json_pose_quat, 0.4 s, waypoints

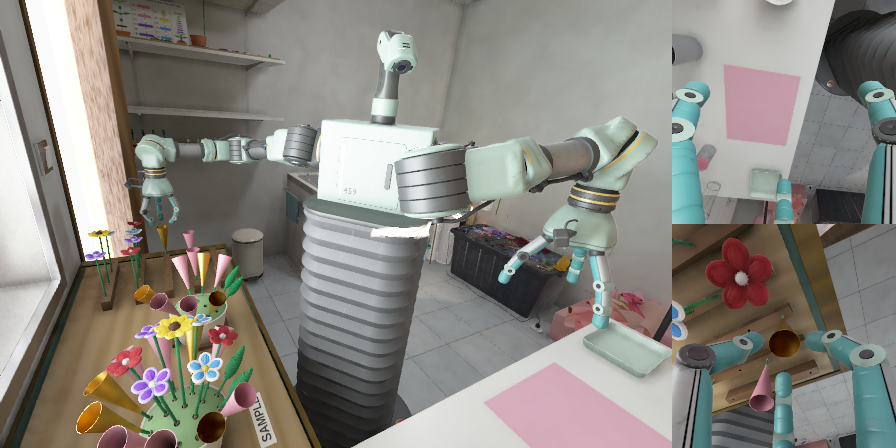R 125 -710 176, 0 0 -100, -100 7 0, 47, tips 0 -31 147, 28 16 147, -27 15 147. L 254 400 325, 0 0 -100, 0 -100 0, 142, tips 0 82 147, 71 -41 147, -71 -41 147. Base. Camera 837 201 591, -87 -33 -36, -38 92 8
{"right": {"position": [0.125, -0.710, 0.176], "rotation": [0.001, 0.681, -0.732, 0.000], "gripper": 0.047, "thumb": [0.000, -0.031, 0.147], "index": [0.028, 0.016, 0.147], "middle": [-0.027, 0.015, 0.147]}, "left": {"position": [0.254, 0.400, 0.325], "rotation": [0.000, -1.000, 0.000, 0.001], "gripper": 0.142, "thumb": [0.000, 0.082, 0.147], "index": [0.071, -0.041, 0.147], "middle": [-0.071, -0.041, 0.147]}, "base": [0.000, 0.000, 0.000]}

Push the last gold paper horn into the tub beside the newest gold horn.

{"right": {"position": [0.125, -0.709, 0.148]}, "left": {"rotation": [0.000, -1.000, 0.000, 0.000]}}
